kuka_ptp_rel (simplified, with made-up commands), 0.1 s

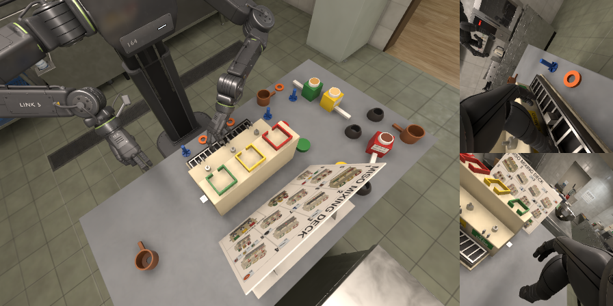R joints 111 72 -124 133 48 -60 74, 451 -254 202, 0 0 -100, 100 0 0, 54, tips 13 6 105, 20 73 105, 5 73 105, -8 34 56, -18 33 50. L joints 51 32 -76 101 59 -47 -32, 478 -2 65, 31 -1 -95, 0 100 -1, 81, tips 12 9 104, 18 -87 105, 4 -82 105, -9 -34 55, -18 -33 50. Torso joints 748. Base. Camera 878 -190 750, -43 23 -88, 62 78 -10

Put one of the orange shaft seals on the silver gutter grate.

R: GRIP(54.6)
L: SET_middle({middle_x 0.3, middle_y -1.6, middle_z 0.5})
